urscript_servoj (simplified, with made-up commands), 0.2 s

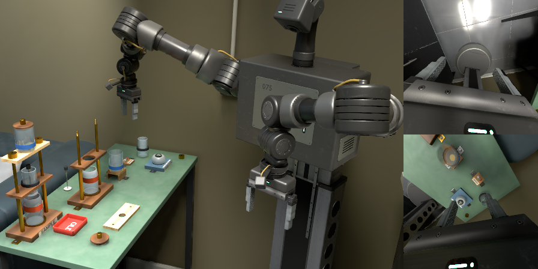R joints 129 45 91 102 56 20 -59, 138 -726 235, 0 0 -100, -7 -100 0, 64. L joints 109 18 -104 136 -71 7 -153, 365 130 234, 0 0 -100, 0 -100 0, 110. Torso joints 750. Base. Camera 1233 664 853, -69 -62 -37, -68 73 3
right: servoj([2.2490, 0.7842, 1.5827, 1.7762, 0.9687, 0.3521, -1.0262])
right: rq_move(106)
left: servoj([1.9092, 0.3120, -1.8235, 2.3782, -1.2381, 0.1194, -2.6659])
left: rq_move(0)
set_torso([0.750])
set_base([0.000, 0.000, 0.0000])

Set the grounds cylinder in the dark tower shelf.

right: servoj([2.2596, 0.9132, 1.5690, 1.7103, 0.9537, 0.3224, -0.9906])
left: servoj([1.9088, 0.3109, -1.8241, 2.3768, -1.2386, 0.1192, -2.6664])
set_base([0.000, 0.000, 0.0001])
